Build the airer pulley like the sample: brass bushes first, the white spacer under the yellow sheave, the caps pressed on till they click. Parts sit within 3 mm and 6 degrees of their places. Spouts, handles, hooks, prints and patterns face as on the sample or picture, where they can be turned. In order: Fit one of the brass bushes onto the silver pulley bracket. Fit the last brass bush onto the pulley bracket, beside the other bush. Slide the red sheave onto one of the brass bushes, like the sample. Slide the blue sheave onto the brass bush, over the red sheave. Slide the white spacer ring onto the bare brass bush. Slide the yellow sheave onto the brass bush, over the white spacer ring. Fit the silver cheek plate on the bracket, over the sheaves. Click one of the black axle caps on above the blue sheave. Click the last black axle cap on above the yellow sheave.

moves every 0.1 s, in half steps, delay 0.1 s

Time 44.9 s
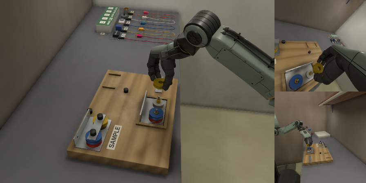C539 R523622418500600500455500589041t520525649i531584650m508586650r486551567e611589350

R499544498499500498500
R499554498
R500552500
R500540500
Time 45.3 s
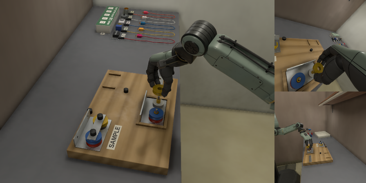C539 R523630418501600499455501589041t520525649i531584650m508586650r486551568e612589349

R500526500t500509498i500497499
R500516500t500507499
R502510499
R500506500
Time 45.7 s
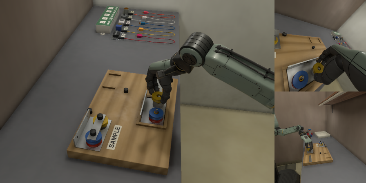C539 R523637418501600500455501589041t520525649i531584650m508586650r486551568e613589349

R500506500t500509499m500495499
Rr500500499
Rt500510498i499496499
Rt500508499i500497500
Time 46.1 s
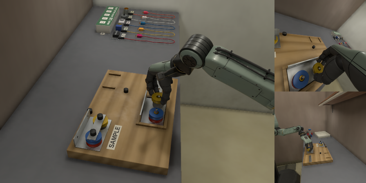C539 R523638418501600500455501589041t519525649i531584650m508586650r486551568e613589349

Rt500506499i500498500
R500502500t500505499m500496499
R500508500t500502500i500499500m500499500
R500514500t500501500i499500500m500501500
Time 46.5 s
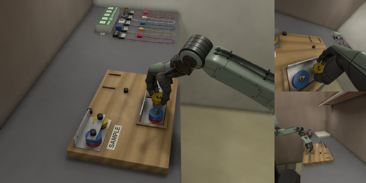C539 R523638418501600500455501589041t519525649i531584650m508586650r486551567e614589349

R500512500t500499500i500501500
Rm500501500
Rt500499500i500501500m500501500
R500496500t500497500i500503500m500503500
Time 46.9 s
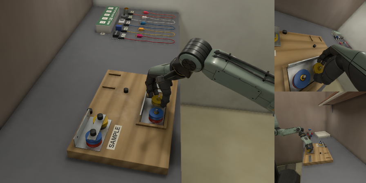C539 R523641418501600500455501589044t519524649i531585650m508587651r486551567e614589349

R500488500t500494500i500507500m500507500r500499504
R500480500i500508500r500499506
R500476500m500504499r500499506
R500474500r500499507
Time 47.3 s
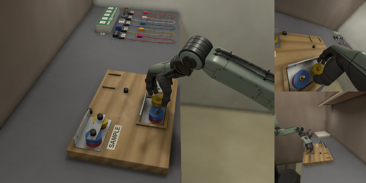C539 R523638418501600500455501589055t519519649i531592650m508593651r487550571e614589349

R500472500r500499506
R500474500r500499505
R500484500
Rr500499501
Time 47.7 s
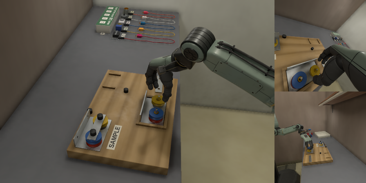C539 R523632418501600500455501589058t519518649i531594650m508594650r487549578e613589349

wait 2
Rt500499500i499502500m500499500
Rt500493501i497510502m499489496
Rt500482501i494520501m498469477
Rt500475500i491525499m499462455
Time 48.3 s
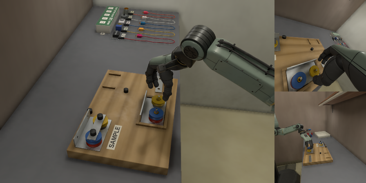C539 R523632418501600500455501589060t519516649i530598651m508591649r487548579e613589349

Rt501478498m501473450
Rt501487497i495511497m501489470
Rm501497488
Rt500498499i499502499m500500494
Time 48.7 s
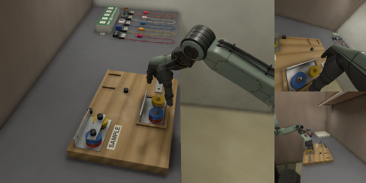C539 R523632418501600500455501589080t520489648i521623649m507553596r487548579e613589349

hold
hold
R500492503500492500500t500508502i500492502
R501484507500482500500t500512502i500489502
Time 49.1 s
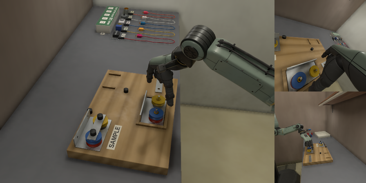C539 R523632418501600500455501589083t520487647i520625648m507553590r487548579e613589349

R503484521500472500500t500514501i500487501
R504486536500468500500t500512500i500489500
R505492549500466500500t499510500i499490500
R506498556500466500500t500509499i500490497
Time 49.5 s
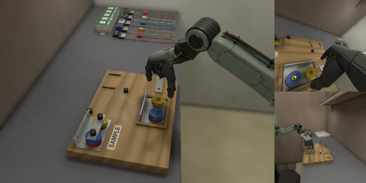C539 R524628423501600500439501579060t520502649i520610650m507553590r487548579e612589351

R507504557500466500500t500509494i500489491
R507506557500466503500t501511486i501490485
R507512557500466503500t502510484i502491484
R507518554500466500500t501506488i502491490
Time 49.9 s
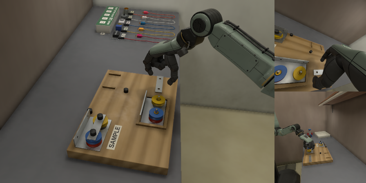C539 R525629435501600500420501560039t520516643i520595641m507553590r487548579e608587358

R506528550502464499500t501506492i501496495
R504536541501464502500t501506496i501497499
R503538529501466502500t500504498i500498500
R503534516500468500500t500501499i500498500
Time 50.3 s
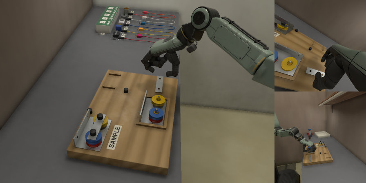C539 R526635446500600500407500536026t522525629i522587630m507553590r487548579e604585369

R502526506500474500500t500501500
R501516502501482502500
R500506500501490502500t501503500i501497499m500499498r500500499
Rt501500500i500499500m500500499r500500501
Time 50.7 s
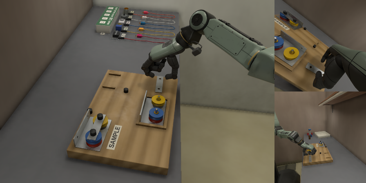C539 R526641448500600500401500517023t522527629i522585630m507553590r487548579e602582375

Rt500501500i500501500r500500501
hold
R499504498i500498500
R500520500t500504500i501495500
R503536500499500498500t500505500
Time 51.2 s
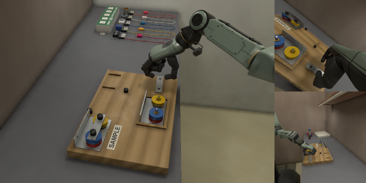C539 R526641448500600500401500515022t522528629i523585630m507553589r487548580e602582375

R503538500i500495500
R500530500i500495500
R500520500i500495500
R500510500t500502500i501495500
